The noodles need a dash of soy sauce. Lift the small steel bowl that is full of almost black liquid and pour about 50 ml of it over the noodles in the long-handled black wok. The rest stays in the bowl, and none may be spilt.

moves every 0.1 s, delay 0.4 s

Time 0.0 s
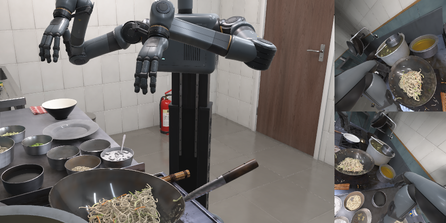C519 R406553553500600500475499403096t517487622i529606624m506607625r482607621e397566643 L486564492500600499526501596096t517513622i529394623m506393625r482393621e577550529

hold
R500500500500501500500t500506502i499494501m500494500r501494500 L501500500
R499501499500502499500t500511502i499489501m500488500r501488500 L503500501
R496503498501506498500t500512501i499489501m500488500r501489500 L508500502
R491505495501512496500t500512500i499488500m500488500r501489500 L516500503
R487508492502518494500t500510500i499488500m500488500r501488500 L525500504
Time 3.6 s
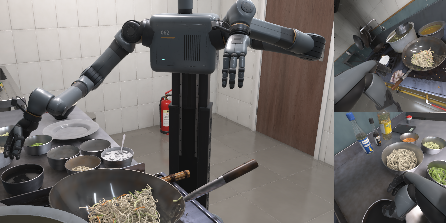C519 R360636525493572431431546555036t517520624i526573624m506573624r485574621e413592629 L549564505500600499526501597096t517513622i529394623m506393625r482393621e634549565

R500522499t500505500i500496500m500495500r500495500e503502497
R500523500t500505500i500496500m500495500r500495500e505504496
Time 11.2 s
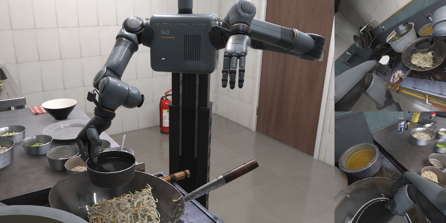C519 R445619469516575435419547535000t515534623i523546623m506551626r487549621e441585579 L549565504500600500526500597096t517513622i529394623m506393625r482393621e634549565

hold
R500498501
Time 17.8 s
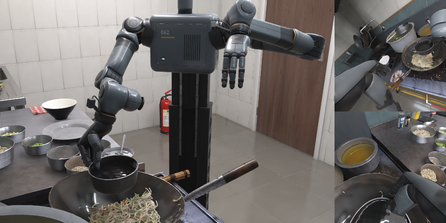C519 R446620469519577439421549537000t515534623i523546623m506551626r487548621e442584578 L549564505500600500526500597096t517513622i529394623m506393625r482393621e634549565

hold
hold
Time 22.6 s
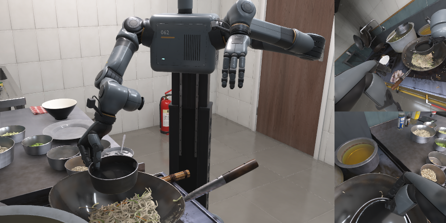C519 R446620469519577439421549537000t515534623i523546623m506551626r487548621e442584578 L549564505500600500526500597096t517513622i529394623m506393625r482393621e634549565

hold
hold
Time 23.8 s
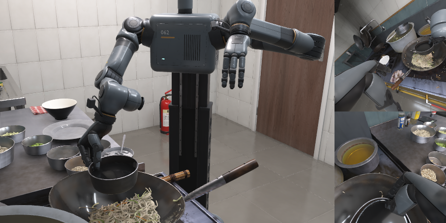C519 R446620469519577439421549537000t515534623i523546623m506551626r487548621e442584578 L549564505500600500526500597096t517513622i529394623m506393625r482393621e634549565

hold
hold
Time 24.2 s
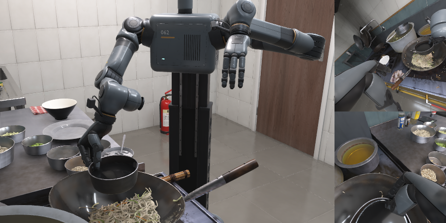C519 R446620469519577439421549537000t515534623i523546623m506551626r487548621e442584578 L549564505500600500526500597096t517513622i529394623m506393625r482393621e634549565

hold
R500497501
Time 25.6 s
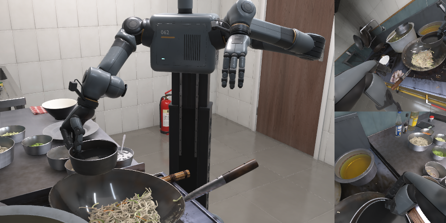C519 R426610481516576437420548537000t515534623i523546623m506551626r487548621e429587589 L549564505500600500526500596096t517513622i529394623m506393625r482393621e634549565

R459506530500506499500e486503525
R460508529500507499500e488503526
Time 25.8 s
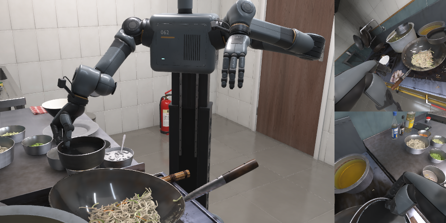C519 R416610487513576436422548541000t515534623i523546623m506551626r487548621e424588595 L549564505500600500526500597096t517513622i529394623m506393625r482393621e634549565

R460510529499507499500e490502525
R461513530499507500500e491503525
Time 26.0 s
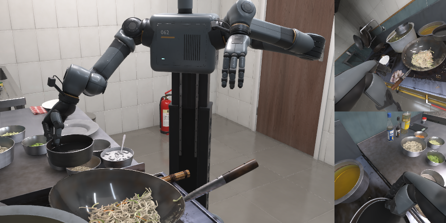C519 R406612494510576435424548544000t515534623i523546623m506551626r487548621e421589600 L549565505500600500526500597096t517513622i529394623m506393625r482393621e634549565

R462516529500507500500e493502524
R463519528500507499500e495502521
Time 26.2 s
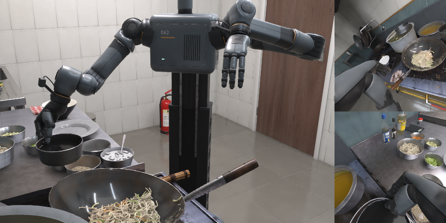C519 R397614500507576435427548548000t515534623i523546623m506551626r487548621e418590606 L549564505500600500526500597096t517513622i529394623m506393625r482393621e634549565

R464522527499507499500e496502520
R467527526499506499500e498502519
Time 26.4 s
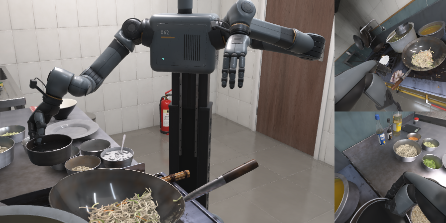C519 R388617506504576435429548552000t515534623i523546623m506551626r487548621e416590612 L549564505500600500526500597096t517513622i529394623m506393625r482393621e634549565

R469531524499505499500e500503515
R473535522500505500500e501504511
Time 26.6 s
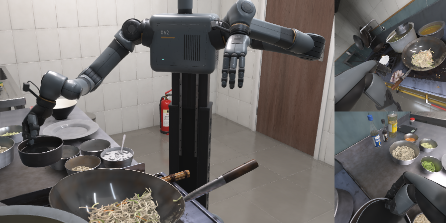C519 R377623513500576435433548556000t515534623i523546623m506551626r487548621e414591616 L549564505500600499526501597096t517513622i529394623m506393625r482393621e634549565

R478538518500504500500e503505507
R485536512e504505503
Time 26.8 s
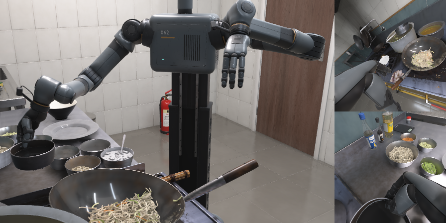C519 R371628517498576435435548558000t515534623i523546623m506551626r487548621e414591620 L549564505500600499526501597096t517513622i529394623m506393625r482393621e634549565

R492530507499501500500e505504500
R498521504e504503499
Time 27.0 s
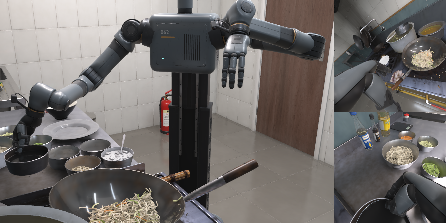C519 R363638522494576435437548562000t515534623i523546623m506551626r487548621e414592623 L549564505500600499526501597096t517513622i529394623m506393625r482393621e634549565

R500513502499501499500e503502499
R500508501e502502499
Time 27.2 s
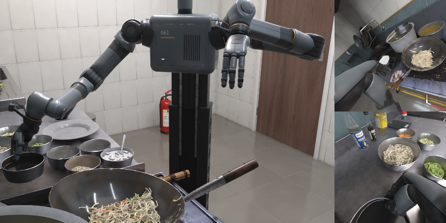C519 R360646524494576435438548562000t515534623i523546623m506551626r487548621e415593623 L549564505500600499526501597096t517513622i529394623m506393625r482393621e634549565

R501506501e501501499
R501504500
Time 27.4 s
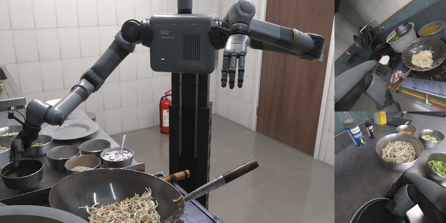C519 R360650525493576435438548562000t515534623i523546623m506551626r487549621e416594623 L549564505500600499526501597096t517513622i529394623m506393625r482393621e634549565

R501502501
R501502501
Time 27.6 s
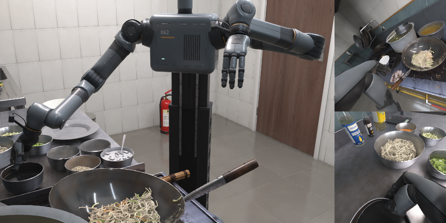C519 R359652525493576435439548563000t515534623i523546623m506551626r487548621e416594622 L549564505500600499526501597096t517513622i529394623m506393625r482393621e634549565

hold
hold
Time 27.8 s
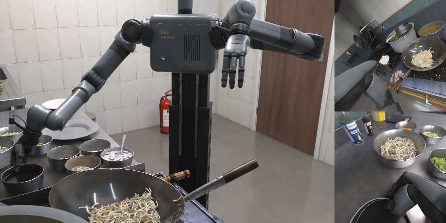C519 R359653525493576435439548563000t515534623i523546623m506551626r487548621e417594622 L549564505500600499526501597096t517513622i529394623m506393625r482393621e634549565

hold
hold
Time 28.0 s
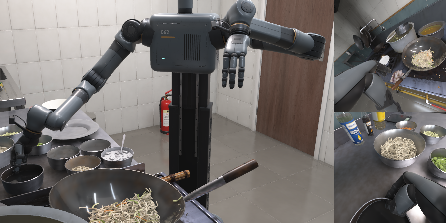C519 R360653525493576435439548563000t515534623i523546623m506550626r487548621e417594622 L549564505500600499526501597096t517513622i529394623m506393625r482393621e634549565

hold
R501503500500500500500t506534485i499482491m500488493
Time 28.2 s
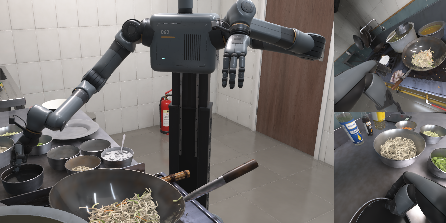C519 R359653525493576435439548563000t515534623i523546623m506550626r487548621e417594622 L549564505500600499526501597096t517513622i529394623m506393625r482393621e634549565

Rt505524491i499492496m500496497r500503500
Rt503506498i501509501m500506498r499514502
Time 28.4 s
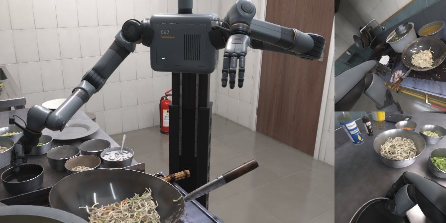C519 R359653525493576435439548563000t515534623i523546623m506550626r487548621e417594622 L549564505500600499526501597096t517513622i529394623m506393625r482393621e634549565

Rt502494501i502519502m500512500r499516502
Rt501493501i502519501m500511500r499510500
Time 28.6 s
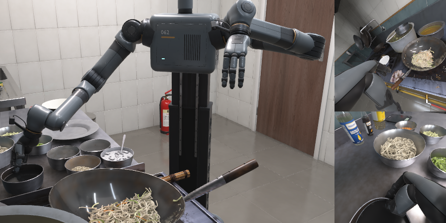C519 R359653525493576435439548563000t515534623i523546623m506550625r487548620e417594622 L549564505500600499526501597096t517513622i529394623m506393625r482393621e634549565

Rt501492501i501515500m500512500r499507499
Rt500496500i501506500m500506500
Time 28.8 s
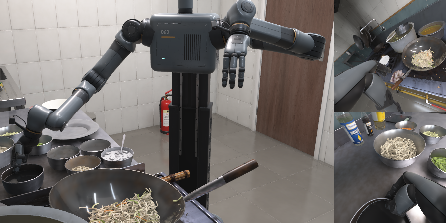C519 R360653525493576435438548563000t515534623i524548624m506552625r487553621e417594622 L549564505500600499526501597096t517513622i529394623m506393625r482393621e634549565

Rt500499500i500501500
R500499500
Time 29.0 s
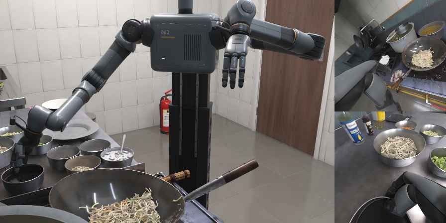C519 R360654525493576435439548563015t517530623i525561625m506561625r486563622e417594622 L549564505500600499526501597096t517513622i529394623m506393625r482393621e634549565

R500498500t500501500
R500494500
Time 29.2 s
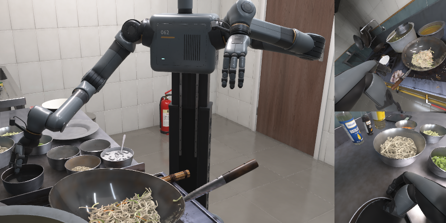C519 R360654525493576435439548563024t517526624i525567625m506566624r486565621e417594622 L549564505500600499526501597096t517513622i529394623m506393625r482393621e634549565

R500486500
R500478501t500497500i500503500m500503500r500504500
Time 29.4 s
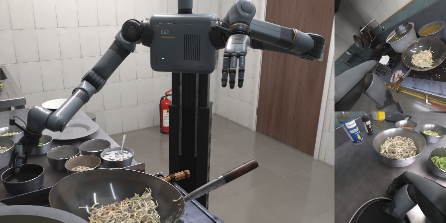C519 R360654525493576435439548563024t517526624i525567625m506567625r486566621e417594622 L549564505500600499526501597096t517513622i529394623m506393625r482393621e634549565

R501468501t500491500i501509500m500509500r499509500
R502460502500500501500t500497500i500503500m500503500r500503500e491493510
